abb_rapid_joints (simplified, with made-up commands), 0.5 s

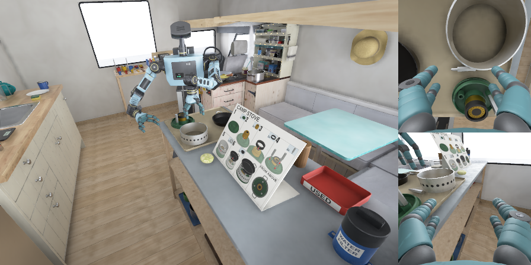R joints 13 42 -15 89 106 -39 24, 601 -230 70, 68 69 -26, 71 -71 -1, 98, tips 19 -57 131, 19 57 131, -19 57 131, -19 -57 131. L joints 68 1 -44 58 41 -109 150, 591 59 121, 8 2 -100, 38 -92 1, 94, tips 19 55 131, 19 -56 131, -19 -56 131, -19 55 131. Torso joints 664. Base. Camera 1708 84 637, -86 0 -51, 4 100 -6
T_ROB_R: MoveAbsJ [13.5,42.0,-14.7,88.7,105.7,-39.0,24.1], v10, fine, tool0;
T_ROB_R: g_MoveTo 98.4;
T_ROB_R: Set_thumb [18.6,-57.5,131.0];
T_ROB_R: Set_index [18.6,57.2,131.1];
T_ROB_R: Set_middle [-18.6,57.4,131.3];
T_ROB_R: Set_ring [-18.6,-57.2,131.0];
T_ROB_L: MoveAbsJ [68.4,1.1,-44.4,58.2,40.7,-108.6,150.0], v10, fine, tool0;
T_ROB_L: g_MoveTo 94.4;
T_ROB_L: Set_thumb [18.6,55.0,131.1];
T_ROB_L: Set_index [18.6,-55.5,131.4];
T_ROB_L: Set_middle [-18.6,-55.6,131.1];
T_ROB_L: Set_ring [-18.6,55.5,130.9];
Set_torso [664.3];
Set_base [0.0,0.0,0.0];

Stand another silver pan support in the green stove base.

T_ROB_R: MoveAbsJ [13.5,42.0,-14.7,88.7,105.8,-39.1,24.0], v10, fine, tool0;
T_ROB_R: Set_middle [-18.6,57.5,131.3];
T_ROB_R: Set_ring [-18.6,-57.3,130.9];
T_ROB_L: MoveAbsJ [63.0,1.6,-47.7,54.2,39.6,-100.4,150.6], v150, fine, tool0;
T_ROB_L: g_MoveTo 94.2;
T_ROB_L: Set_index [18.6,-55.1,131.0];
T_ROB_L: Set_middle [-18.6,-56.0,131.0];
T_ROB_L: Set_ring [-18.6,55.1,131.1];
Set_base [-0.1,0.0,0.0];
